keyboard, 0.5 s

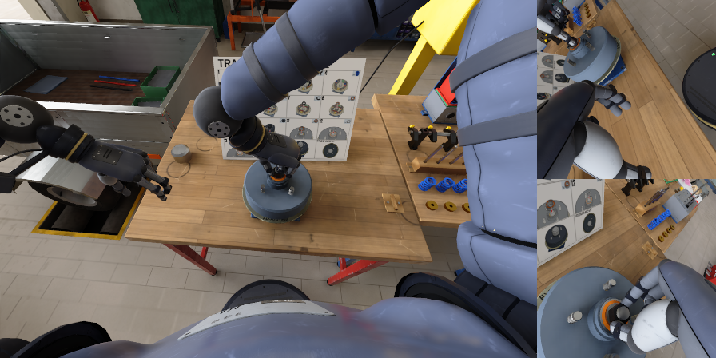R 25 387 284, 0 100 0, 98 0 22, 9, tips 17 30 124, 15 63 125, 6 45 63, -10 43 56, -22 42 51. L -290 405 234, 0 100 0, -100 0 4, 75, tips 15 -2 124, 24 -92 125, 6 -92 125, -10 -40 66, -21 -39 60. Base. Head -7 56. Camera 1392, 0 83 56, 100 0 0

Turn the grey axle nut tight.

R> r1 w1 e3 x9 thumb -1 -5 2 index -1 3 2 L> x1
